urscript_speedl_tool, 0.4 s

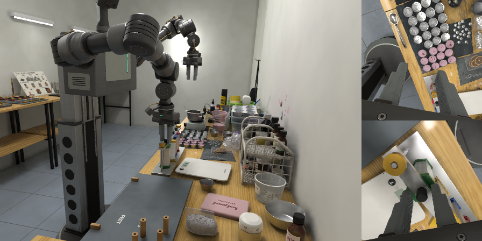R -53 322 975, 1 100 1, -82 0 57, 27. L 68 91 1442, 0 100 0, 74 0 -67, 40. Base. Camera 461, 1 24 97, 100 -4 0

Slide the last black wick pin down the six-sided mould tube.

speedl(in_tool([0.000, 0.000, -0.014, 0.00, 0.00, 0.00]), a=5) # right
rq_move(163) # right
speedl(in_tool([0.000, 0.000, 0.000, 0.00, 0.00, 0.00]), a=5) # left
rq_move(162) # left
set_base([0.000, 0.000, 0.000])
